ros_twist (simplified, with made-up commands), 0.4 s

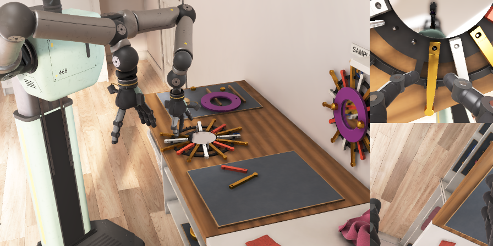R 479 -74 269, 0 0 -100, 0 100 0, 126, tips 0 -75 145, 23 74 147, 0 74 147, -23 74 147. L 296 351 35, -2 1 -100, 35 -93 -1, 30, tips 0 25 145, 23 -103 129, 0 -23 147, -23 -102 129. Base. Camera 1490 -1001 939, -59 68 -43, 77 63 -4

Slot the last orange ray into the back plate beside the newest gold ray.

right_twist: {linear: {x: -0.001, y: 0.000, z: 0.000}, angular: {x: 0.00, y: 0.00, z: 0.00}}
right_gripper: {position: 0.126}
right_thumb: {thumb_x: 0.000, thumb_y: 0.000, thumb_z: 0.000}
right_index: {index_x: 0.000, index_y: 0.000, index_z: 0.000}
right_middle: {middle_x: 0.000, middle_y: 0.000, middle_z: 0.000}
right_ring: {ring_x: 0.000, ring_y: 0.000, ring_z: 0.000}
left_twist: {linear: {x: 0.104, y: -0.028, z: 0.074}, angular: {x: 0.01, y: -0.05, z: -0.03}}
left_gripper: {position: 0.029}
left_thumb: {thumb_x: 0.000, thumb_y: 0.000, thumb_z: 0.000}
left_index: {index_x: 0.000, index_y: 0.000, index_z: 0.000}
left_middle: {middle_x: 0.000, middle_y: 0.000, middle_z: 0.000}
left_ring: {ring_x: 0.000, ring_y: 0.000, ring_z: 0.000}
cmd_vel: {linear: {x: 0.000, y: 0.000}, angular: {z: 0.000}}
